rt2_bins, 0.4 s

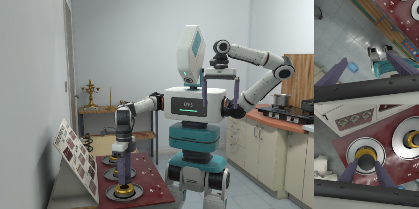R 618 -104 138, -1 0 -100, -99 -17 1, 55. L 287 201 415, 0 1 -100, 0 -100 -1, 128. Base. Camera 1514 491 638, -88 -44 -18, -44 90 -1

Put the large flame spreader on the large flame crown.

0 128 128 128 128 128 128 157 128 128 128 128 128 128 0 128 128 128
